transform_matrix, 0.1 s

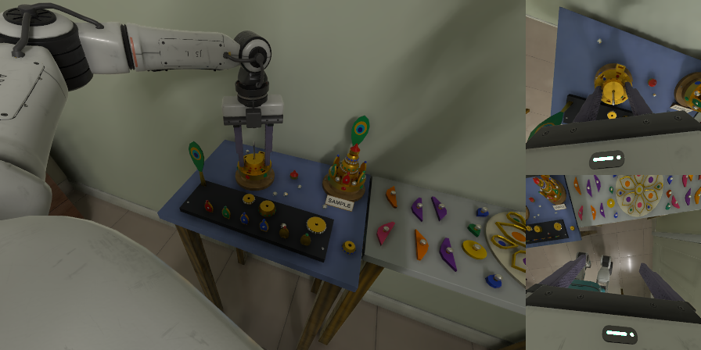R 404 -175 362, 0 0 -100, 0 -100 0, 128. L 497 367 46, 0 0 -100, 68 -74 0, 55. Base. Head 38 43. Camera 135 52 436, 58 46 -68, 62 -78 0
right matrix: 1.000 0.000 0.000 0.404 0.000 -1.000 0.000 -0.175 0.000 0.000 -1.000 0.362; gripper: 0.128
left matrix: 0.736 0.677 -0.001 0.497 0.677 -0.736 0.001 0.367 0.000 -0.001 -1.000 0.046; gripper: 0.055
base: 0.000 0.000 0.000
head: 0.671 0.746

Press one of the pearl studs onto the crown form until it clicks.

left matrix: 0.736 0.677 -0.001 0.497 0.677 -0.736 0.000 0.367 -0.001 0.000 -1.000 0.053; gripper: 0.064
